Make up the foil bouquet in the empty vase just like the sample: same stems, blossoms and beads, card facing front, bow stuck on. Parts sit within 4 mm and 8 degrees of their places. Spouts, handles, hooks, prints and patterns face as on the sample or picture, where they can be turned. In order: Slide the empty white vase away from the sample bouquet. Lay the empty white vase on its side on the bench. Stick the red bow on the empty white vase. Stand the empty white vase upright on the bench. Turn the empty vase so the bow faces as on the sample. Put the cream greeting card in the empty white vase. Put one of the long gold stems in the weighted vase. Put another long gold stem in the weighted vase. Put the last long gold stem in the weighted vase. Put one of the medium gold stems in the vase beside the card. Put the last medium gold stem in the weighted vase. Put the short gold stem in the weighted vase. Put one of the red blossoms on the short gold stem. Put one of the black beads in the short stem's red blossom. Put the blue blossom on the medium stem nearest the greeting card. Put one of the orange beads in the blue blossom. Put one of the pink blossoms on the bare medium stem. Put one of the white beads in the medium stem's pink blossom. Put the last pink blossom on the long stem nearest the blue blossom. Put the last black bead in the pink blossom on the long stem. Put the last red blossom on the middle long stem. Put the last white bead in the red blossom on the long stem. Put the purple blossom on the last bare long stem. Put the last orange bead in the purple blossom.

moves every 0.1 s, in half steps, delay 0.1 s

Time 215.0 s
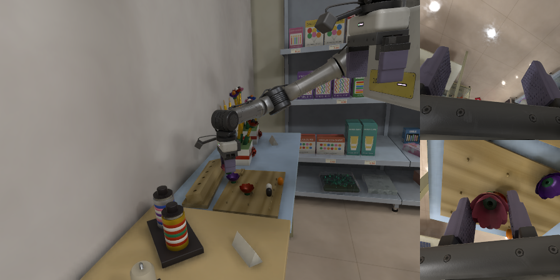C518 R510600478499600495479504598043e568554541 L576521377500600500498500600094e621500314

R524416586494496499500
R522416586494498499500
R522416588494498499500
R522416588494498499500e528460579
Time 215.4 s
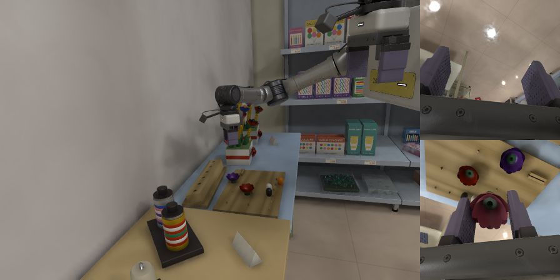C518 R515581497500600491477509597043e573548560 L576521377500600500498500600094e621500314

R522418588494496499500
R521420590494496501500
R519426594494498501500
R516438603494498499500e542448569
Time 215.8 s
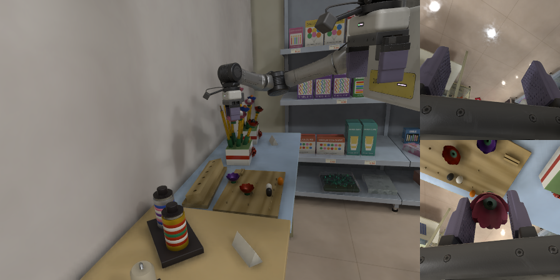C518 R520563517499599486475513596043e580540576 L576521377500600500498500600094e621500314

R513448609494496499500e548446569
R508462616494496501500e551466558
R506476618494498499500e548480547
R502484619494498499500e543480539
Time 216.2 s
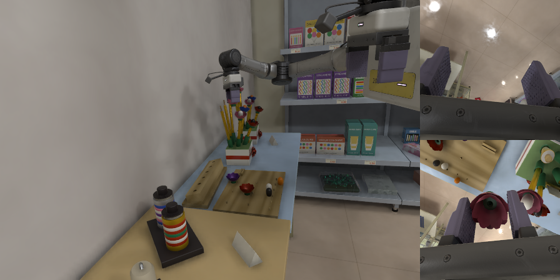C518 R522553538500598482473517595043e588532587 L576521377500600500498500600094e621500314

R500488621496498500500
R498490621496498500500
R498492621494498501500
R498492621494498501500
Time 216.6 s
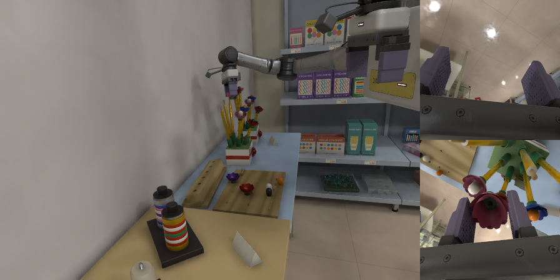C518 R522550565501597478471522593043e597528595 L576521377500600500498500600094e621500314

R500492619496498500500
R499494609496498500500
R499500593496498500500
R498512555
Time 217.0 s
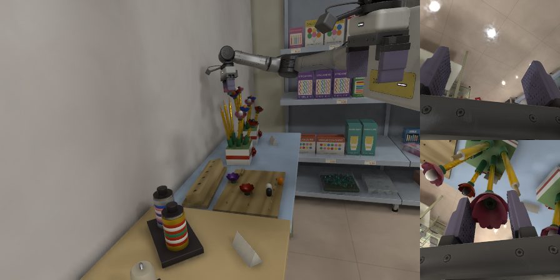C518 R521549593501596472470527591043e599525597 L576521377500600500498500600094e621500314

R498522518
R498518500
hold
hold
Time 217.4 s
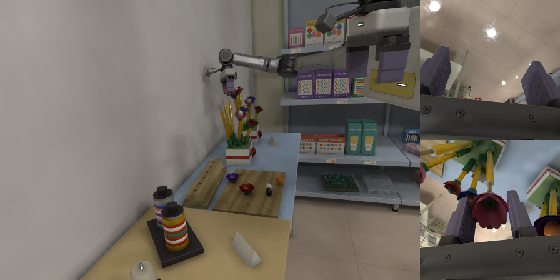C518 R521552598501596472469527591043e599525597 L576521377500600500498500600094e621500314

hold
R502508498497504510500
R502516496494506517500
R504518496495506513500
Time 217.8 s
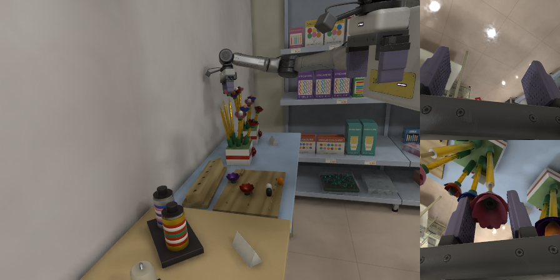C518 R521552598498596471469527591043e601526598 L576521377500600500498500600094e621500314

R501516494
R500510496
hold
hold
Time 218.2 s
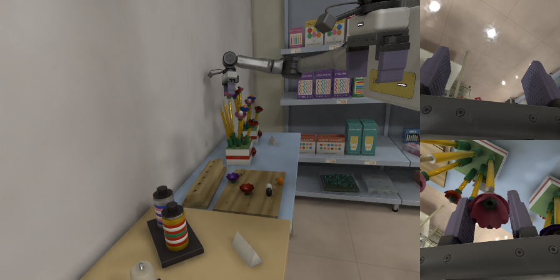C518 R521556597491595470470527592046e604528600 L576521377500600500498500600094e621500314

hold
R500508498500500500497
R499518494e504502502
R501524492e504500504
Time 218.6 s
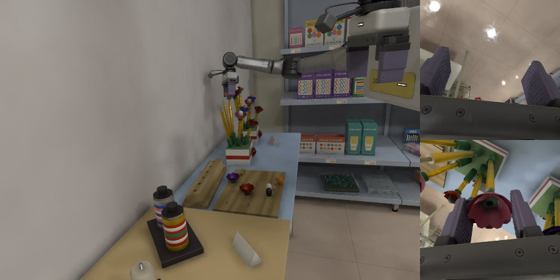C518 R521557597491595469470527592051e605528600 L576521377500600500498500600094e621500314

R501520494500500500497
R500512496
hold
R500502500500500500509
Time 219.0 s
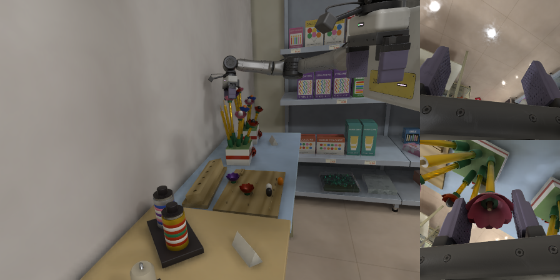C518 R521560596492595469470527592054e605529600 L576521377500600500498500600094e621500314

hold
hold
R500502498
R500502498500500500509
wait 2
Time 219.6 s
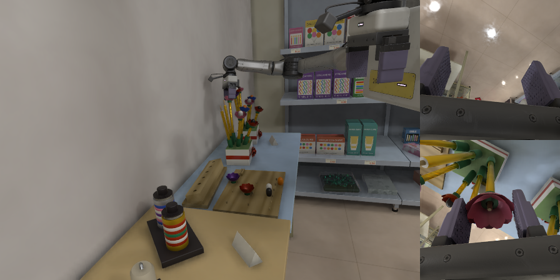C518 R521560596491595470470527592055e605529600 L576521377500600500498500600094e621500314

R500502498500500500513
hold
R500500500
hold
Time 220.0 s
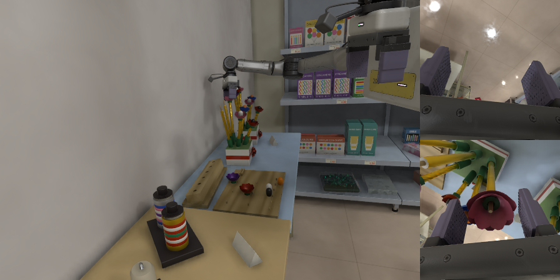C518 R521561595491595470470527592068e605529600 L576521377500600500498500600094e621500314

R500488504
R503468510
R512450497500496500497
R524442467502490500500
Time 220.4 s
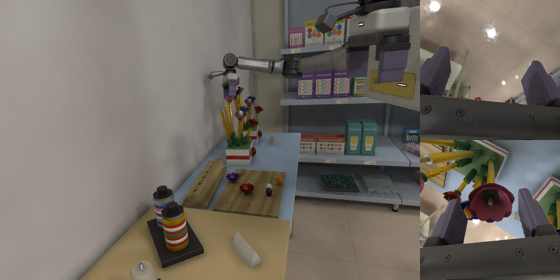C518 R522554596492595469469527591068e606527601 L576521377500600500498500600094e621500314

R537442435506486501500
R544444414506482501500
R545458400506478499497
R541478390506476501500
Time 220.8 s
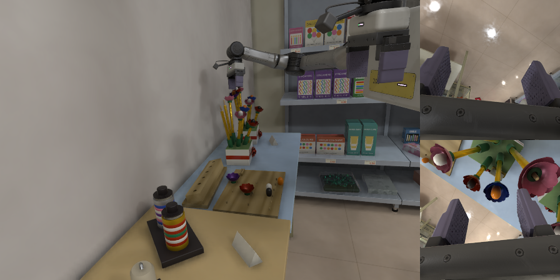C518 R531543578495596474457522588062e610524603 L576521377500600500498500600094e621500314

R535506387506476501497
R525538390506478499500
R516562395506478499497e478522486
R510574400506478501500
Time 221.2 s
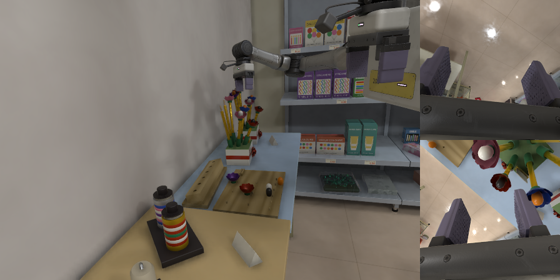C518 R538549555498598479442516580056e608528602 L576521377500600500498500600094e621500314

R509580404506480501497
R507582407506480501500
R507580409506480501497
R507578409506480501500
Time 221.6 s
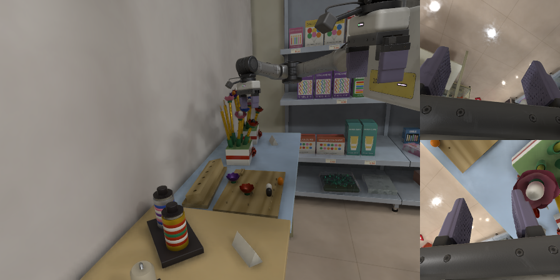C518 R540565537499599483432512572050e602534597 L576521377500600500498500600094e621500314

R507578409506480501497
R507580407506480501500
R507580407506480501497
R507580409506480501500
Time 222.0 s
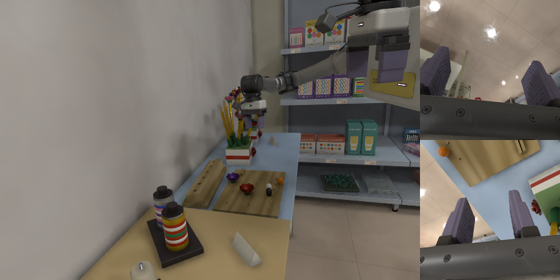C518 R542585513501599489420508560044e591548583 L576521377500600500498500600094e621500314

R507578409506480503497
R507578409506480501500
R505578409508482501497
R505578407508482503500e466538419
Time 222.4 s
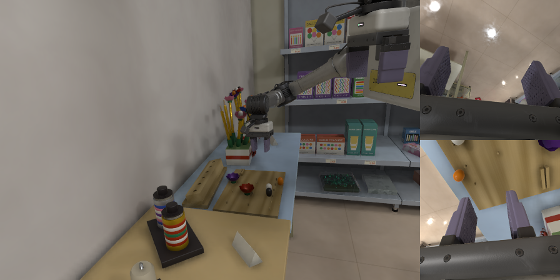C518 R544602493501600494412504548038e583559567 L576521377500600500498500600094e621500314

R508576410506480503500
R506570419506482501500
R506558433504486502500
R504540451502490502500
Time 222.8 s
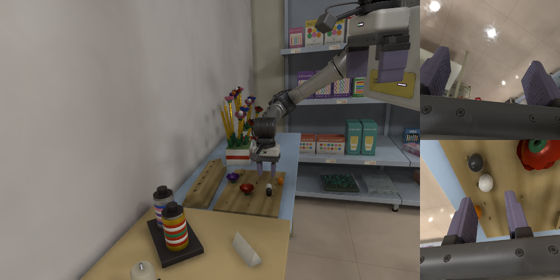C518 R545617477500600499407501537038e579565554 L576521377500600500498500600094e621500314

R503524473502494500500
hold
hold
hold
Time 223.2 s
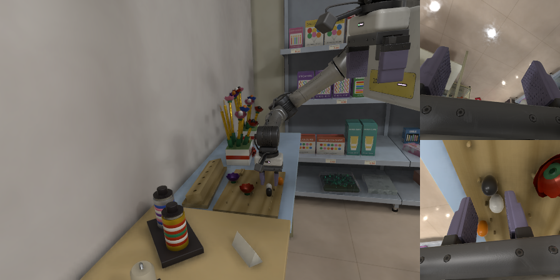C518 R546621472500600500406500533038e578568546 L576521377500600500498500600094e621500314

hold
R495512493
R492524485
R494530487
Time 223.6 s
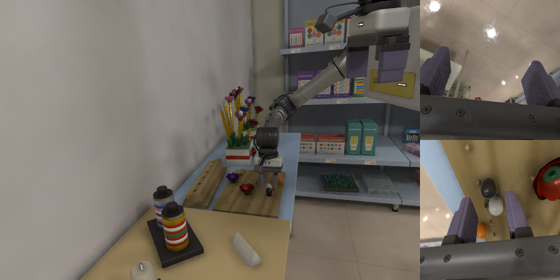C518 R545624470500600500406500533038e578569544 L576521377500600500498500600094e621500314

R499526494
R500514500
hold
hold
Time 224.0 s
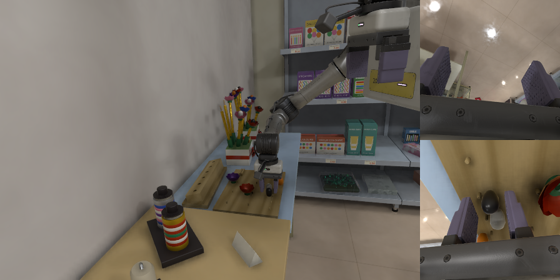C518 R545627469500600500406500533038e578570543 L576521377500600500498500600094e621500314

R500500500500500500497
hold
hold
hold
R500500500500500500497
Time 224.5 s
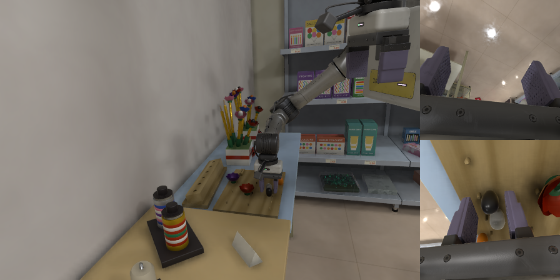C518 R545627469500600500406500533036e578570543 L576521377500600500498500600094e621500314

R500500500500500500497
R500500500500500500497
R500500500500500500497
R500500500500500500497
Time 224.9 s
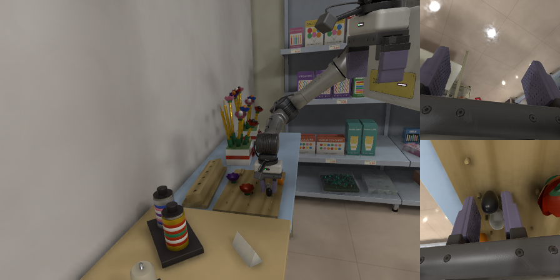C518 R545627469500600500406500533030e578570543 L576521377500600500498500600094e621500314

R500500500500500500497
R500500500500500500497
R500500500500500500497
R500500500500500500497
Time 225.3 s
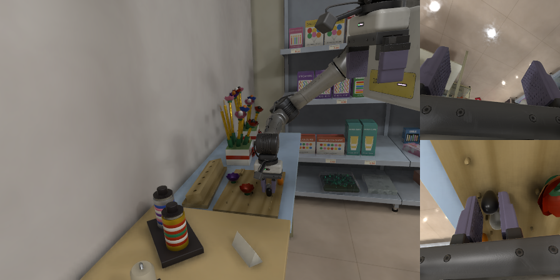C518 R545627469500600500406500533024e578570543 L576521377500600500498500600094e621500314

R500500500500500500497
hold
R500500500500500500497
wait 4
R500476500
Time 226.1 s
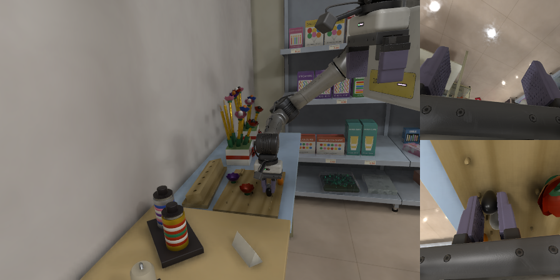C518 R545627469500600500406500533021e578570543 L576521377500600500498500600094e621500314

R501452506
R499438526498500500500
R500434552496502500500
R501430578494502499500
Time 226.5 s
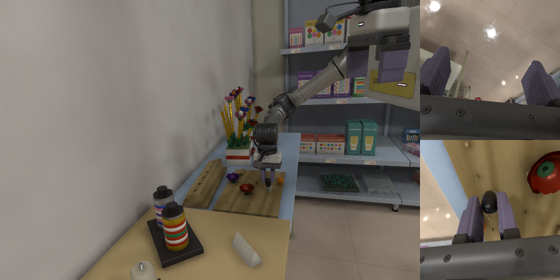C518 R545615475500600498406500534021e578565551 L576521377500600500498500600094e621500314

R501428595494502499500
R500428601494502499500e527450595
R500428603494504499500
R502428602494504499500
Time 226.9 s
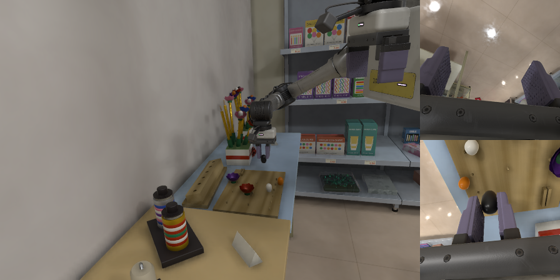C518 R545600494500600494406502535021e582558566 L576521377500600500498500600094e621500314

R502428602496502498500
R502428600496502498500
R500428601494504499500
R502430600494504499500
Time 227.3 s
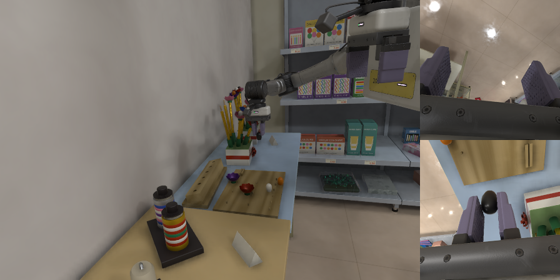C518 R545582519501599489407505537021e594544589 L576521377500600500498500600094e621500314

R502428600494502499500
R500428601494502499500
R500428601494502499500
R502428600494502499500
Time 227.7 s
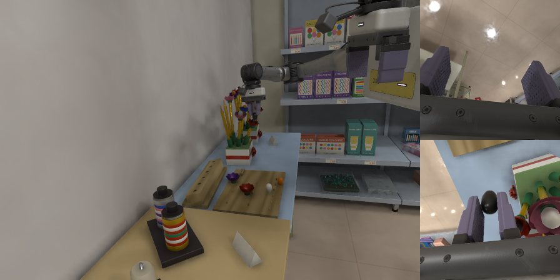C518 R544566542501599484408508539021e607533600 L576521377500600500498500600094e621500314

R498430603494504499500
R490436606494504499500
R480442607494504499500
R466454607494502499500e502478504
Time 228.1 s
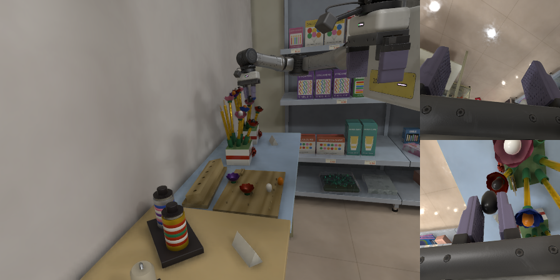C518 R542552565502598479409510541021e615525605 L576521377500600500498500600094e621500314

R454468606494502499500
R440480606496504498500
R434490603496504500500
R434496592496502500500
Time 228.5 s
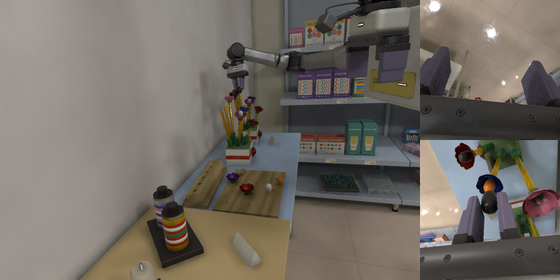C518 R530546588502596473410513542021e607523602 L576521377500600500498500600094e621500314

R441502579498502498500
R461516545
R481526512500502500500
R494520501
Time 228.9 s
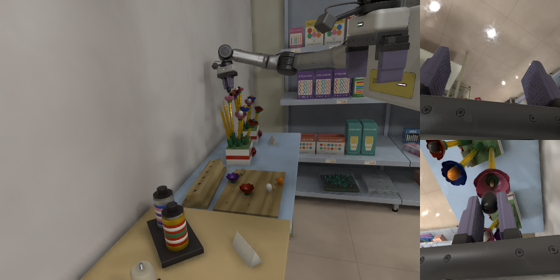C518 R521547599502596471411515542021e598522597 L576521377500600500498500600094e621500314

hold
hold
hold
R502510496
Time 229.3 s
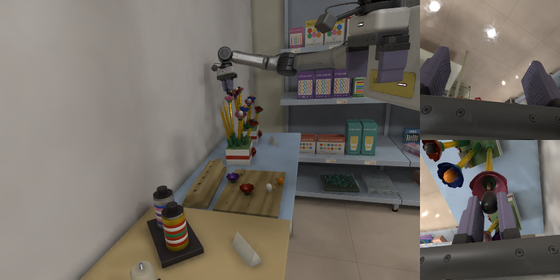C518 R521549599502596471411515543021e598523596 L576521377500600500498500600094e621500314

R501516494
R501518494
R499518494
R500518496
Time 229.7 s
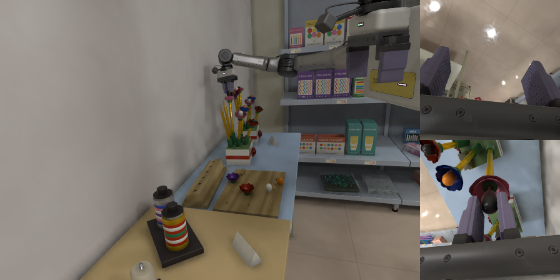C518 R521552598502596471411515543021e599525597 L576521377500600500498500600094e621500314

R499518494
R499518494
R501522494
R503524492
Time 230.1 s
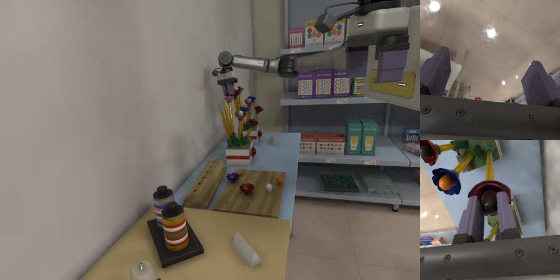C518 R521556598502596471411514543021e599526597 L576521377500600500498500600094e621500314

R503526492
R501520494
hold
hold
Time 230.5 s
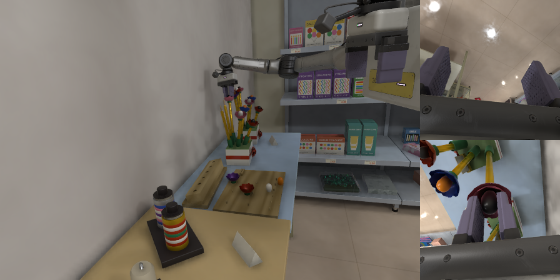C518 R521557597501596471411514543021e600527597 L576521378500600500498500600094e621500314

hold
R502502498500500500500
hold
hold
hold
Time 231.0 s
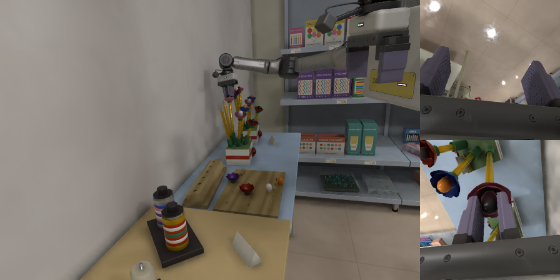C518 R521557597501596471411514543021e600527597 L576521377500600500498500600094e621500314

hold
R500500500
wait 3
R500500498500500500510
hold
R500502500
hold
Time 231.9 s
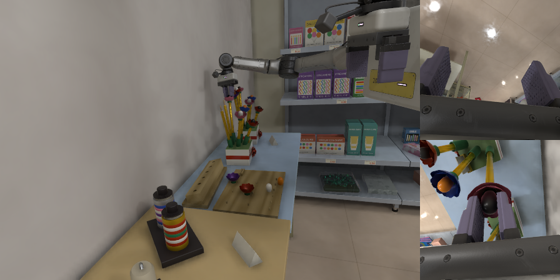C518 R521557597502596471411514543021e600527597 L576521377500600500498500600094e621500314

hold
hold
R500494500
R502482500
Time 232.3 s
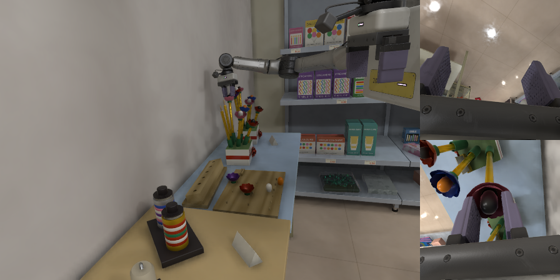C518 R521557597502596471411514543031e600527597 L576521377500600500498500600094e621500314

R507464491502502498500
R520444463504508498500
R530432434504514498500
R536432415506518497500
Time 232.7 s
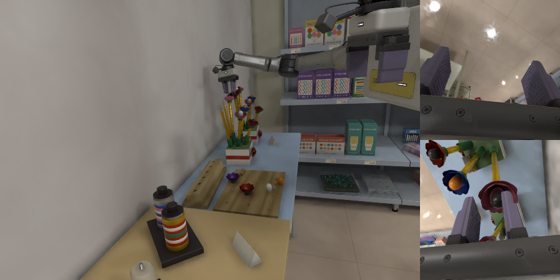C518 R524547592501596473413514547031e603524599 L576521377500600500498500600094e621500314

R535446401506522497500
R527476390506522497500
R520510383506522497500
R512540382504520496500e485516490
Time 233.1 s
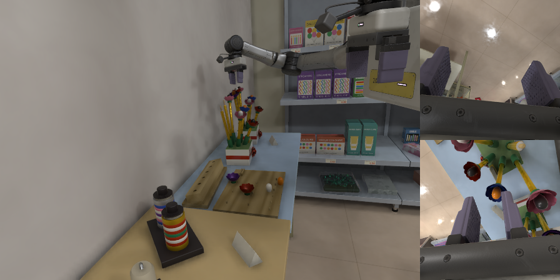C518 R530538573499597478420513559031e605524600 L576521377500600500498500600094e621500314

R507556386504520496500
R505560389504520498500
R505562389504518498500
R505562391506518497500
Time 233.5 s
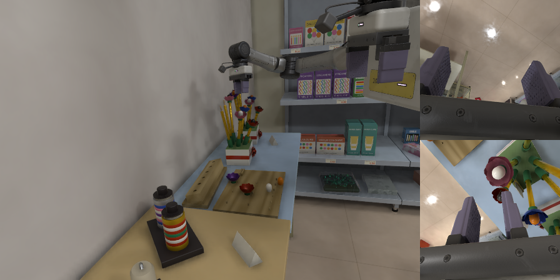C518 R533551545498598483432511573031e598531595 L576521377500600500498500600094e621500314

R503562391506518497500
R503560391504518498500
R505560391504520498539
R505560391506520497500
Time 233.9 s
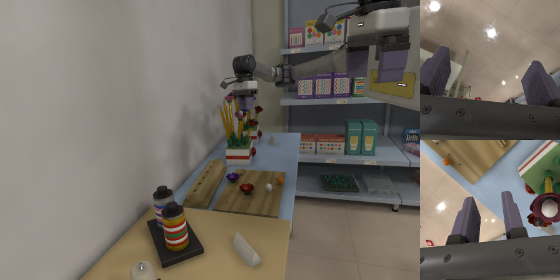C518 R535564521498599487443509582031e587540584 L576521377500600500498500600094e621500314

R501564393506518497500
R498572400506518497500
R495582408506520497500
R492592418506520499500e474544431
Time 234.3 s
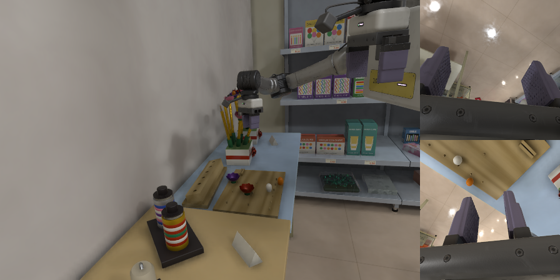C518 R535579498498600492456506590044e578550567 L576521377500600500498500600094e621500314

R488600429506520499500
R481606444504520498500
R478610452504518498500
R477604460506516499500
